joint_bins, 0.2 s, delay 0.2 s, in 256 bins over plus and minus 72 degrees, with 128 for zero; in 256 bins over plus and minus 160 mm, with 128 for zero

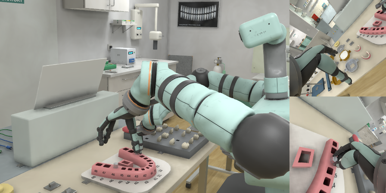R joints 105 31 -98 92 96 -99 154, 548 -38 56, 1 3 -100, 83 -57 -1, 5, tips 6 31 103, 20 51 106, 5 47 104. L joints 99 131 -68 137 124 -77 56, 347 371 267, 0 0 -100, -100 0 0, 81, tips 13 10 103, 18 -89 104, 3 -90 105. Torso joints 219. Base. Camera -63 947 556, 50 -84 -23, -86 -52 2

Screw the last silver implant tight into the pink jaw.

128 129 128 129 127 128 128 91 128 126 128 128 130 127 128 128 128 128 128 128 128 128 128 128 255 128 128 128 128 128 128 128 128 128 128 128 128 128
